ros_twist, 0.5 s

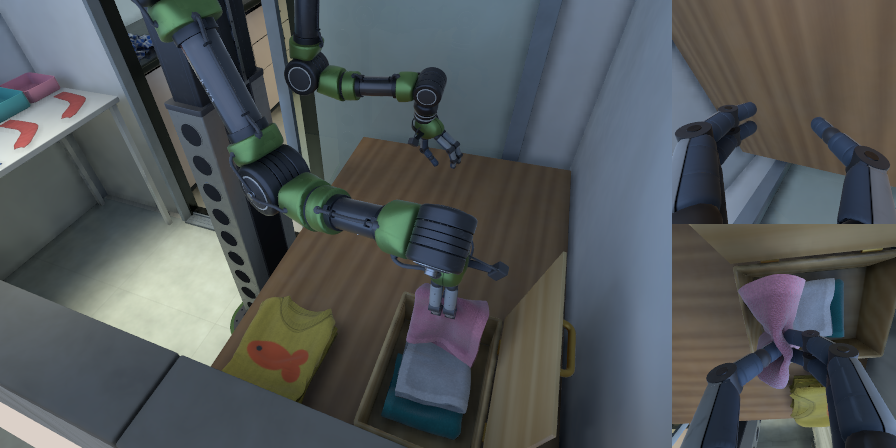R 586 -276 210, 7 1 -100, 10 -100 0, 0, tips 0 -8 142, 12 8 145, -12 9 145. L 414 273 96, 50 0 -87, -81 34 -47, 60, tips 0 39 145, 12 -38 146, -12 -38 147. Base. Camera 659 -713 813, -39 61 -69, 87 48 -7

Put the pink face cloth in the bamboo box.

right_twist: {linear: {x: 0.002, y: -0.028, z: -0.029}, angular: {x: -0.02, y: 0.05, z: 0.00}}
right_gripper: {position: 0.000}
right_thumb: {thumb_x: 0.000, thumb_y: 0.000, thumb_z: 0.000}
right_index: {index_x: 0.000, index_y: 0.000, index_z: 0.000}
right_middle: {middle_x: 0.000, middle_y: 0.000, middle_z: 0.000}
left_twist: {linear: {x: 0.000, y: 0.000, z: 0.000}, angular: {x: 0.00, y: 0.00, z: 0.00}}
left_gripper: {position: 0.060}
left_thumb: {thumb_x: 0.000, thumb_y: 0.000, thumb_z: 0.000}
left_index: {index_x: 0.000, index_y: 0.000, index_z: 0.000}
left_middle: {middle_x: 0.000, middle_y: 0.000, middle_z: 0.000}
cmd_vel: {linear: {x: 0.000, y: 0.000}, angular: {z: 0.000}}
